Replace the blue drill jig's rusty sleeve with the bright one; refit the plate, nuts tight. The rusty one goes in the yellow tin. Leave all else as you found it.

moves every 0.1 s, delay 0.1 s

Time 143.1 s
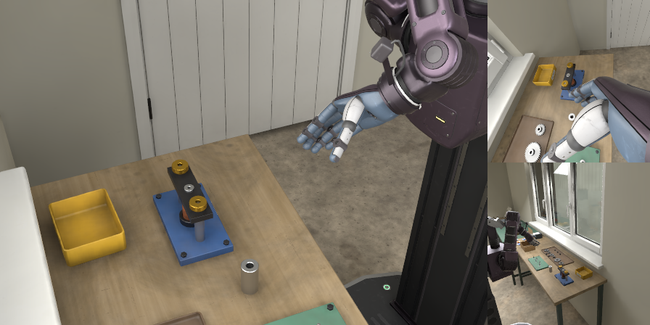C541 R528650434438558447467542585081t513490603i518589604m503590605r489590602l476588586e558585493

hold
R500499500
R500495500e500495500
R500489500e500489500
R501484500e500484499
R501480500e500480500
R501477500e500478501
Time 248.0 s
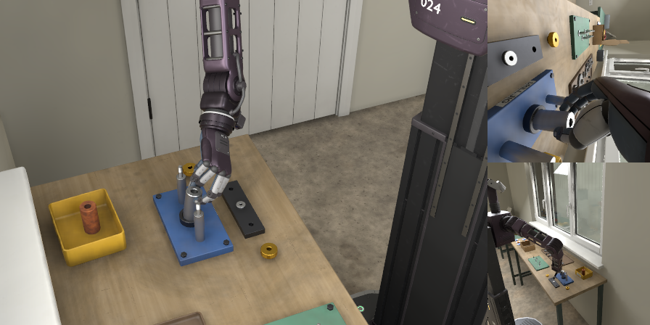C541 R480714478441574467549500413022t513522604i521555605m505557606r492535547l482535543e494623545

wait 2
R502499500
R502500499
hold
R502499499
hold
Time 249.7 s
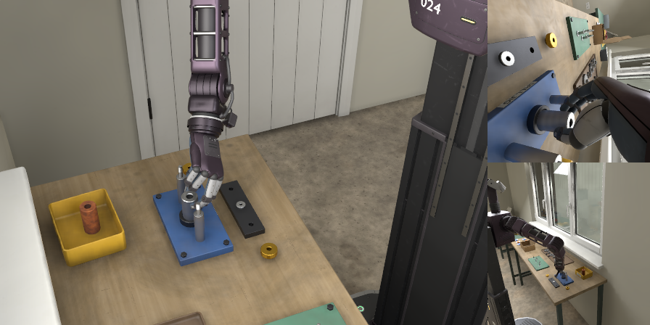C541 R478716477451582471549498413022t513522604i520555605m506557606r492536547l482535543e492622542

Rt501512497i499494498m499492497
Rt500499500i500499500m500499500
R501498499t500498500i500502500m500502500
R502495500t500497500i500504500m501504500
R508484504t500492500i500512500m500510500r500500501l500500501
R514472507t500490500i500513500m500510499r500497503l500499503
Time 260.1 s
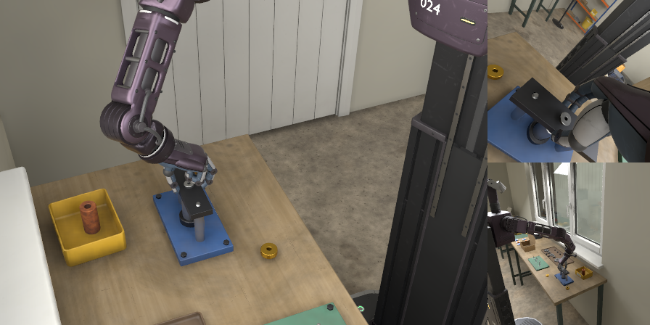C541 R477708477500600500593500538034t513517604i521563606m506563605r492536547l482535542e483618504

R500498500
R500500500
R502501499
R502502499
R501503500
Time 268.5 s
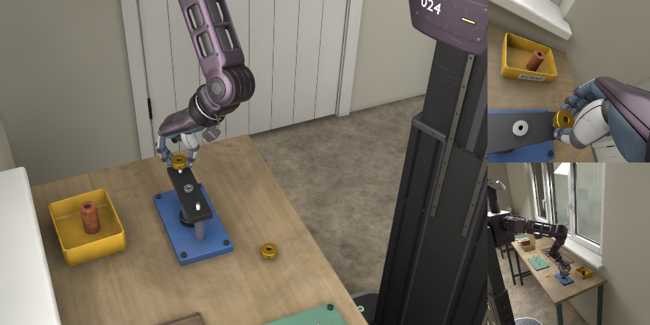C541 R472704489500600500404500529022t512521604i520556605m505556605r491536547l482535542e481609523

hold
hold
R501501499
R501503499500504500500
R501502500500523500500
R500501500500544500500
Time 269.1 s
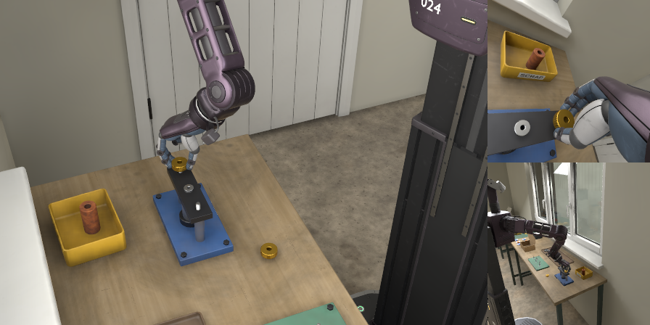C541 R472705489500600499409500542022t512521604i520556605m505556605r491536547l482535542e481611521

R501500499501555500500t504526490m500486494e499509476
R501499500501557500500e498502474
R501499500500558499500e497496473
R501499500500557500500e498495477
R501499500500557500500e499496482
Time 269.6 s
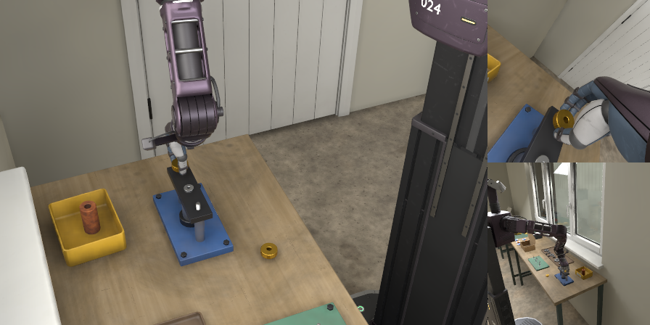C541 R472705489500600500478500598022t512521604i520556605m505555605r491536547l482535542e481612510

R501499500500558500500e500500490
R500499500500558500500
R500499500500557500500
R500499500500557500500
R500499500500557500500
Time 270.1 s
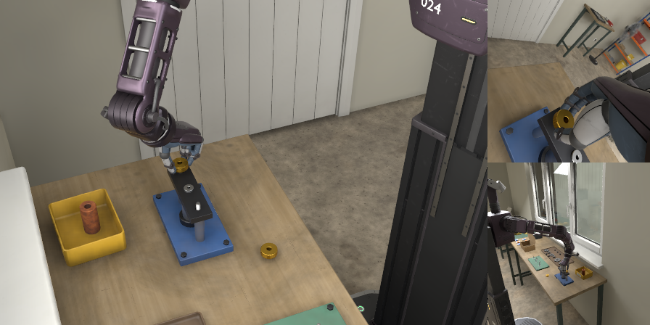C541 R472705489500600500580499559022t512521604i520556605m505555605r491536547l482535542e481615509

R500499500500557500500
R500499500500557501500
R501499500500557501500
R501499500500557501500
R500499501499557500500
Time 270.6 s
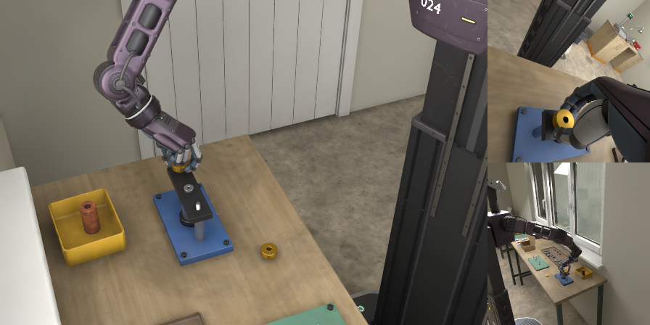C541 R472705489500600501592500460022t513521604i520556605m505555605r491536547l482535542e484615526

R500499501499557500500
R501499500500558501500
R501499500500557501500
R501499500499557500500
R501498500499557500500
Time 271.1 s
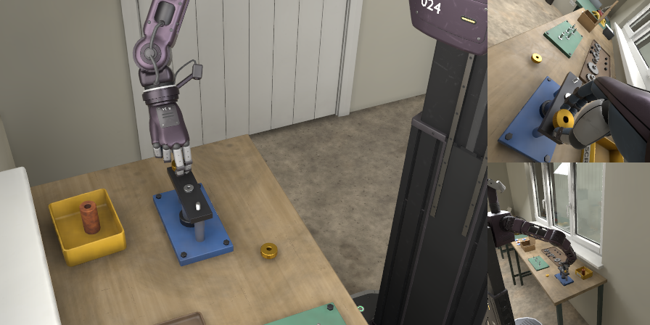C541 R472706489500600500522500402022t513521604i520556605m505555605r491536547l482535542e489611542

R501498500500557500500
R501499499500557500500e502497505
R501499499500557500500
R501498500501557500500
R501499500501556500500
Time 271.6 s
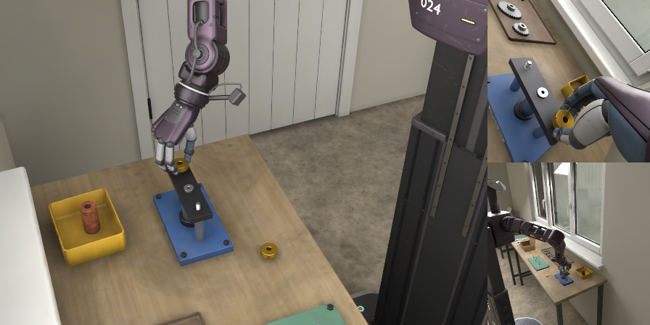C541 R472705489501600499419500441022t513521604i520556605m505555605r491536547l482535542e491610547

R501499499501556501500
R501499499501557501500e490517469
R501499499500556500500
R502499499500549500500e489508465
R502499499501541500500e484493457
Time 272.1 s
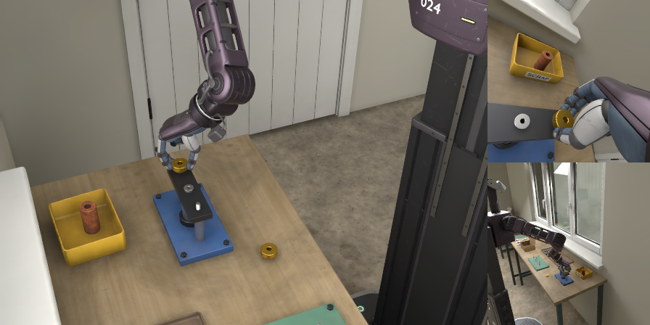C541 R472706489500600499404501528022t513521604i520556605m505555605r491536547l482535542e488618535

R501498499501535500500e483484454
R500498499501523500500
hold
R500498499500502500500e499498497
Re499498497
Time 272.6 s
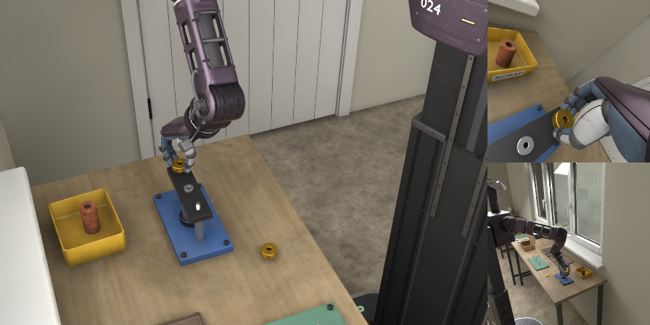C541 R472706489500600500424500565022t513521604i520556605m505555605r491536547l482535542e482614520

hold
Rt502522493i499489497m499489495
R501499499500499500500t501508498i500496499m500496498
R501499499500497500500t500499500i500501500m500501500
R501499499500494500500t500497500i499503500m501503500
R501499499500488500500t500496500i499505500m500504500
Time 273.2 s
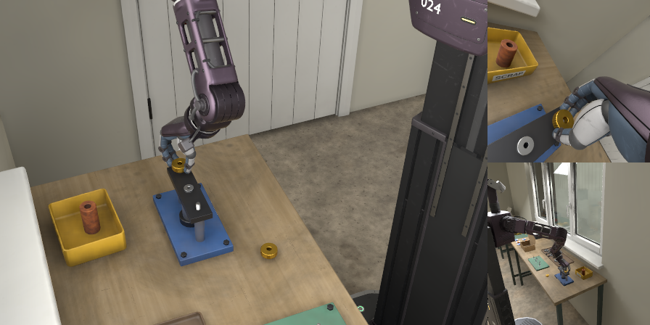C541 R472706489500600500422500563025t513519604i520557606m505557605r491536547l482535542e482614520

R501499500500472500500t500493500i500508500m500509500r500498502l500499501
R501500500499455500500t500495500i500506500r500498505l500498504e507496535
R502500500499445500500t500498500m500504500r500499504l500499503e514500548
R502499501500443501500r500501504l501499505e516496549
R501498501500442501500r500500504
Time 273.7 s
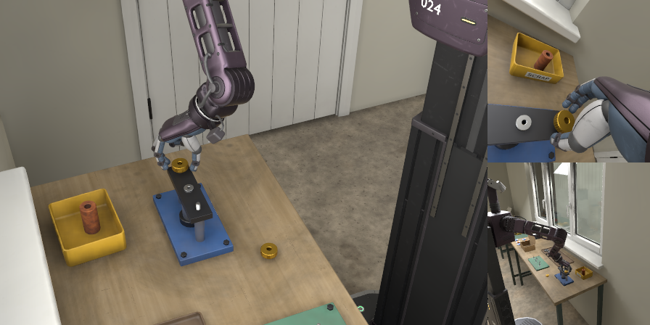C541 R472706488501600500401501510039t513513604i520565605m505565606r491534551l481534545e485613532

R501499500499442500500r500500504l501499503
R501499499499442500500r500499502
R500500499500442500500r500500501l500500501
R501500500500443500500
R501499500500443500500
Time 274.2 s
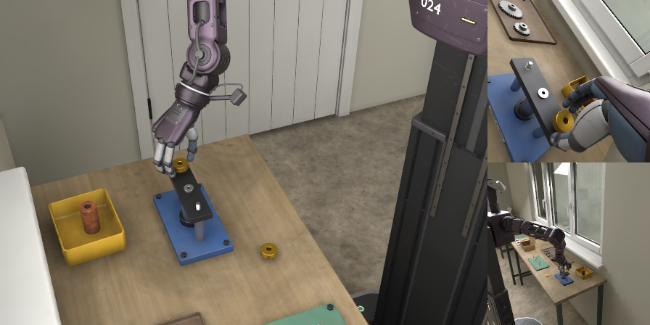C541 R472705488500600500451500413039t513514604i520565605m505565606r491534555l482533550e490607547

R501499501500443500500
R500499501500443500500
R501499499500443499500
R501499498500444499500
R501500498500444500500
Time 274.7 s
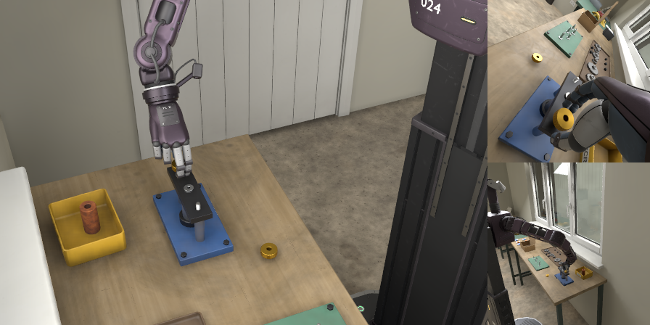C541 R472705489500600500551500414039t513514604i520565605m505565606r491534555l482533550e488614538

R502500499501443500500
R502499499501443500500
R501499499501442500500e491504457
R501499498501442500500e491497456
R501498498501443500500e492491459
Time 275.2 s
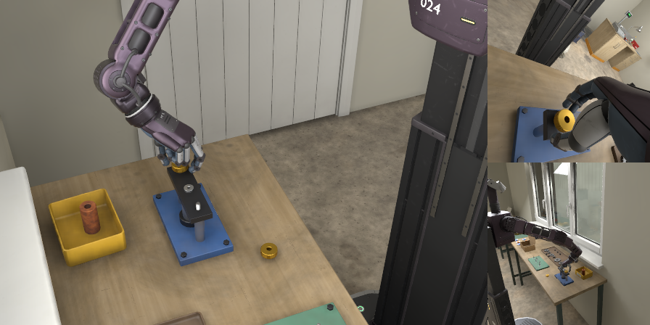C541 R472706489500600499600500500039t513514604i520565605m505565606r491534555l482533550e483617517

R501498499501443500500
R502499500500443500500
R502500500500443501500e497490482
R502499499500443501500
R501499499501443501500
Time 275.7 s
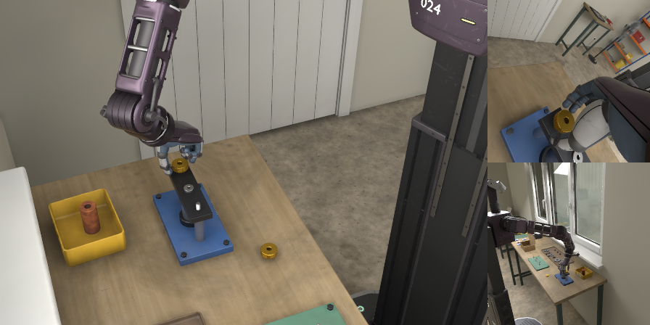C541 R472706489500600500550500587039t513514604i520565605m505565606r491534555l482533550e481612505

R501499500501443500500
R501499500500444500500
R501499500500444500500
R501500500500444500500e499495512
R501500500500446501500e500500523
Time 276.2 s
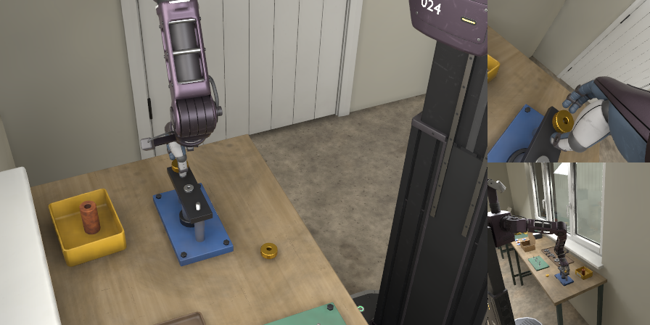C541 R472705489501600501450500586039t513514604i520565605m505565606r491534555l482533550e480607506

R502499499499465501500
R502499499499486501500
hold
hold
Rt500505500i500495500m500495500
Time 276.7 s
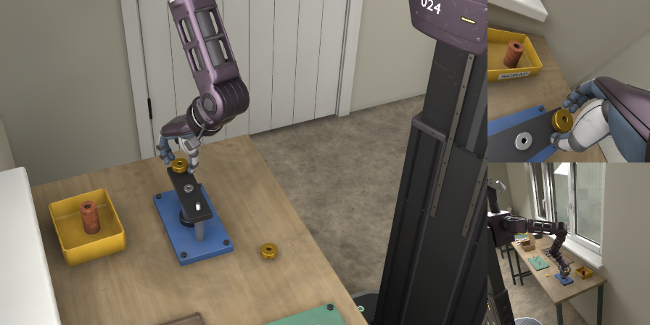C541 R472705489500600500419500558039t513514604i520565605m505565606r491534555l482533550e480607511

Rt500512500i500488500m500487500
Ri500488500
Rt500505499i500497499m500497499
Rt501514496i499495498m500495497r500500498l500500498
Rt502524492i498491497m499491495l501500498
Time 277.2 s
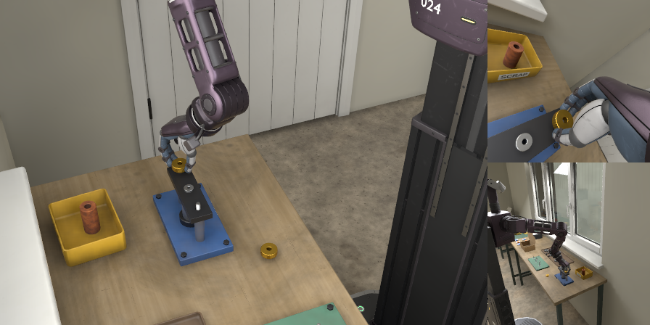C541 R472705489500600500419500558024t513521604i520557605m505557606r491534555l482533549e480607511

R501499500500503500500t502525491i498489496m499489495r500500498
R500499500500520500500t502526491i498486496m500487495r500500498l501501498
R500499501500540500500m500487495r500500498
R500499501500552500500t502523492i499488497m500488496r500500498l500500498
R501500500500554500500t503527490i499488496m499488495r500500498l500500498
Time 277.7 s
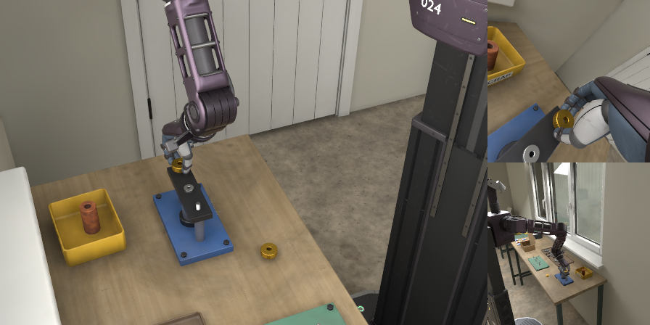C541 R472705489500600500456500590022t512521604i520555605m505556605r492534552l482534546e480610509

R501499500500555500500t504527490r500500498e501505489
R501499500500554500500r500500498l500500498
R501499500500554500500r500501498l500501498e501503496
R501499500500554499500
R501499500500555500500
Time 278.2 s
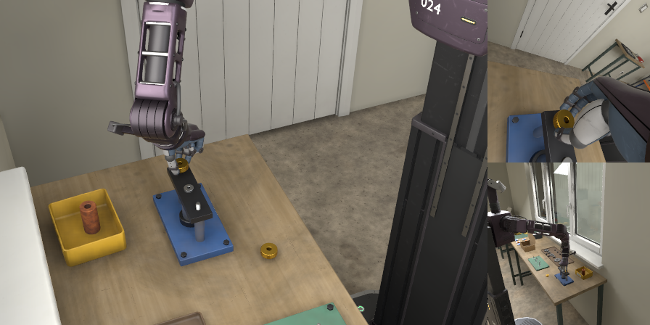C541 R472705489500600500542500591021t512522604i521556605m504557605r492534549l482534544e481612506

R502499500500555500500t505526490m501487495r500501499l500501499e502507514
R502499500500554500500
R501500500500554500500
R501499500499554500500
R501499500499554500500
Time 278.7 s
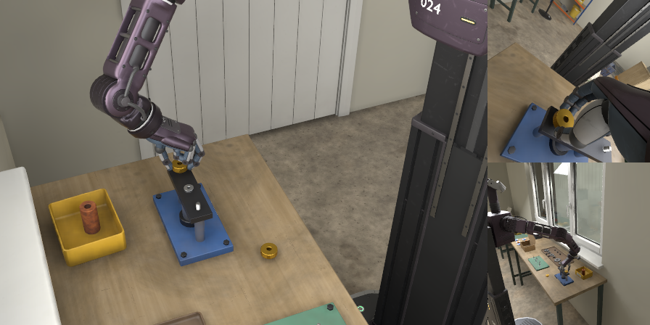C541 R472706489500600501599500513021t513522604i521556605m506557605r492536548l482535543e482616513

R502500501500554500500i497486496r500501499
R502500500500554500500
R501499500500553500500
R501499500500553501500
R502500500500554501500
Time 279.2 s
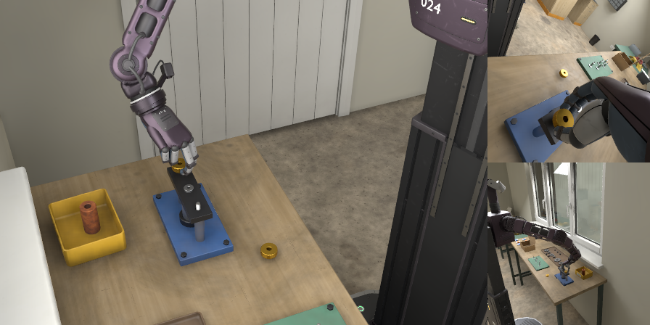C541 R472706489500600501558500418022t513522604i521557605m506557605r492536547l482535542e487613537

R502499499499554501500
R501499499499554500500
R501499499499554500500
R501499499500554500500
R501499498500554500500e503502504
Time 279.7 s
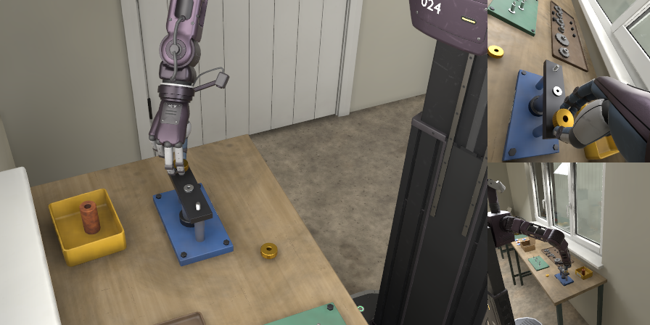C541 R472706489501600499463500407022t513522604i521556605m506557605r492536547l482535542e491608548

R500499499501554500500
R500499499501554500500
R500500499501554501500
R500500499500554501500
R500500499500555501500e491518471
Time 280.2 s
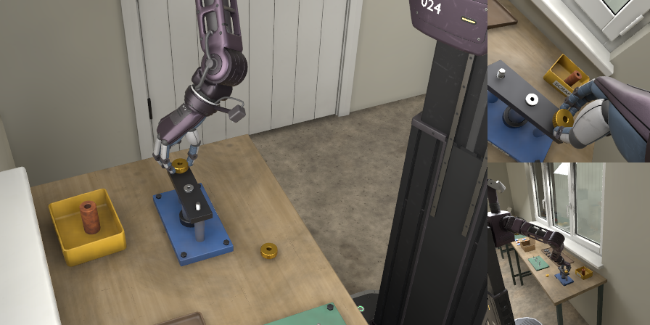C541 R472706489500600500404500471022t513522604i520556605m506556605r492536547l482535542e491613545

R500500499501553500500
R501500499501545500500e489508466
R501500499501536500500e484492461
R500500499501531500500e483484457
R500499499501526500500e488486466
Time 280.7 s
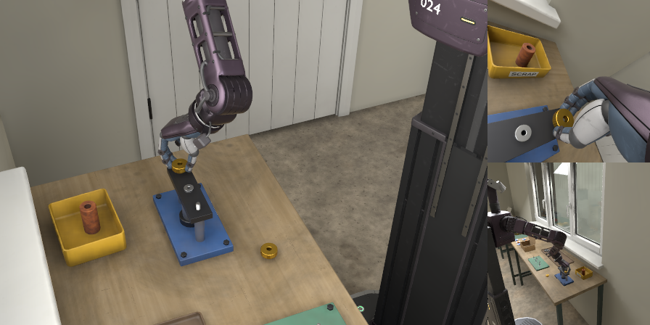C541 R472706489500600500417500555022t514522604i520556605m506556605r492536547l482535542e483616523

R500499500500514501500
R500499500500504500500
R500499500
hold
Rt502516495i498492497m499493497
R500499500500499500500t500503500i500499500m500499500
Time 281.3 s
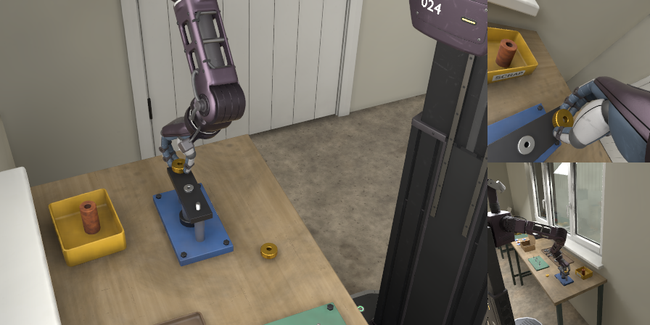C541 R472706489500600500424500565022t513522604i520556605m506556605r492536547l482535542e482614519

R500499500500496500500t500498500i500502500m500502500
R501500500500492500500t500497500i500504500m501504500
R501500499500483501500t500494500i500508500m500508500r500499501l500499501
R501500499500465500500t500493500m500507500l501498502e504497522
R501499499500450500500t500496500i500504500m500504500r500498505l500499503e509497539
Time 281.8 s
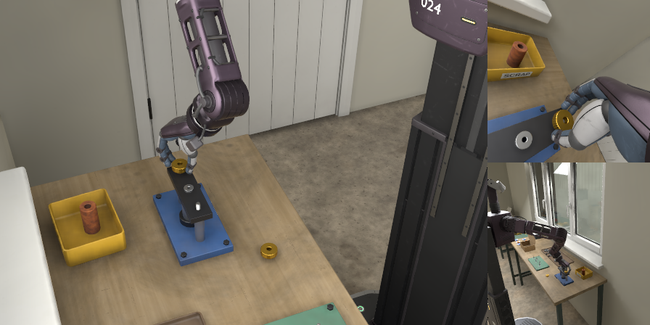C541 R472706488500600500409500541036t513515605i520563606m506564606r492535548l482534543e483614524

R502499501499443500500m500501500r500499503l500499503e514496548
R502499501499442500500t499501500r500499506l500499505e515492545
R501499500500442501500
R501499499500442501500l501500503
R501499499499443500500
